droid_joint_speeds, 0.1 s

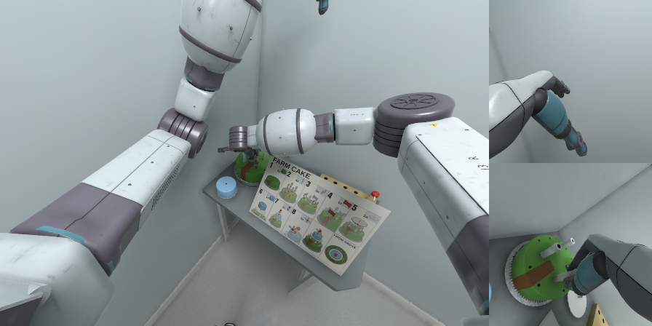R joints 97 16 -111 94 -136 86 -93, 717 25 121, 4 -34 -94, 100 -6 6, 3, tips 23 41 153, 24 74 155, 9 56 79. L joints 83 4 -24 100 36 -84 37, 732 -119 719, 38 -55 -74, -79 22 -57, 119, tips 22 14 152, 30 -130 154, 6 -130 154. Torso joints 558. Base. Camera 122 10 689, 70 9 -71, 13 -99 0

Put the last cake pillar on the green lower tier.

[-0.05, 0.00, -0.04, -0.03, -0.05, -0.04, 0.04, 1.00, 0.000, -0.080, 0.030, -0.010, 0.080, 0.030, 0.000, 0.000, 0.000, 0.00, 0.00, 0.00, 0.00, 0.00, 0.00, 0.00, 0.00, 0.000, 0.000, 0.000, 0.000, 0.000, 0.000, 0.000, 0.000, 0.000, 0.000, 0.000, 0.000, 0.00]
